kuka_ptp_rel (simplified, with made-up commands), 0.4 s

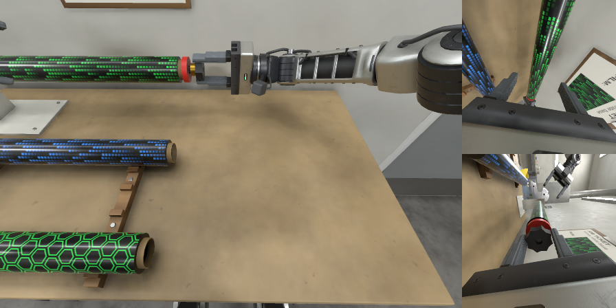R joints 91 14 -123 56 39 57 139, 565 73 150, 1 100 0, -16 0 99, 49. L joints 114 91 -99 98 -63 59 -99, 480 413 227, 65 -44 -61, 68 -2 74, 84. Torso joints 322. Base. Head 0 51. Camera 116 0 390, 63 0 -78, 0 -100 0

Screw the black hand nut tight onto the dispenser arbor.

R: PTP_REL {A1 0.03, A2 -0.04, A3 -0.22, A4 0.03, A5 0.47, A6 0.17, A7 3.76}
R: GRIP(62.8)
L: PTP_REL {A1 0.02, A2 0.02, A3 0.02, A4 0.07, A5 -0.04, A6 0.01, A7 0.06}
